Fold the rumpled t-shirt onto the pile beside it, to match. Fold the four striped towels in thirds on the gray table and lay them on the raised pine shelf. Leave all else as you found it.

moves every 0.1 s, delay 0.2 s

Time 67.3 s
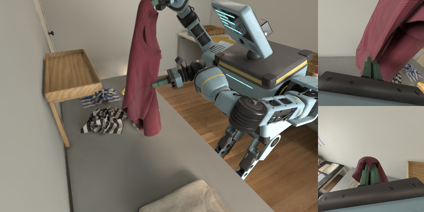C534 R489530453449528419415500553003e542556559 L496606436405529489489501599003e580601371

R504508506504493498500 L517482481500511496500e524490471
R504508507504493498500 L517482483500510496500e524489474
R504508507504493498500 L517481483500510496500
R504508506504493498500 L516481483500511496500
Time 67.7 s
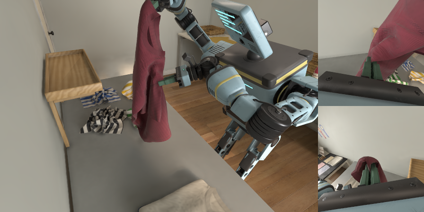C534 R491534455459534416410499544003e539560560 L504598428406535504504501600003e591597358

R504508505505493498500 L515480484500511495500
R504508505505493498500 L515480485500510495500
R505508506505493498500 L515479486499509496500
R505508506504493498500 L514479486498509496500
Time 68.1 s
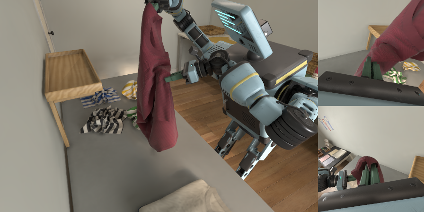C534 R493537458469541414406499534003e537562560 L511590421411541518520500598003e600594350

R505507506504493499500 L514478486498509496500
R504508506505493499500 L514477486498508496500
R504508506505493499500 L513477487497508495500
R505508505505493499500 L513476487497508495500
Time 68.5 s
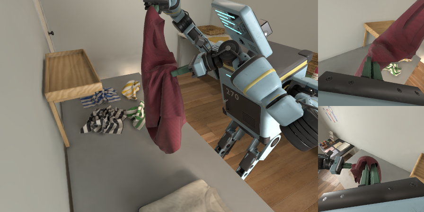C534 R495541460478547414403499524003e536563560 L517581415416547528532501595003e606591347

R505508506505493499500 L513475488498509496500e507487499
R505508505505493499500 L513474488498509496500
R505508505505493500500 L513474488498508496500
R505507505505494499500 L513474490498508495500
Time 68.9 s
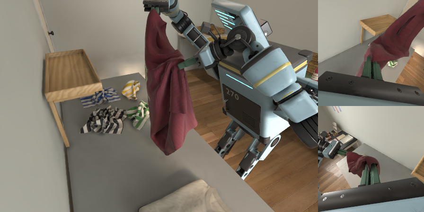C534 R497544463488554416401499514003e535564560 L523570409424553537544501590003e609586347

R504507506505494499500 L512473490497508495500
R505507506505493499500 L512471491497509496500
R505508506505493499500 L511472491498508496500
R505507505505494499500 L510473492498507496500
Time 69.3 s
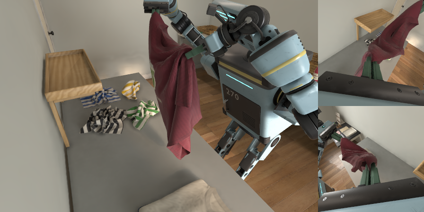C534 R499547465496560420400499504003e534565558 L529559405433560543555501584003e608580350

R503504503503496500500 L506483496499505497500
L502494499
hold
L500500500500500501500
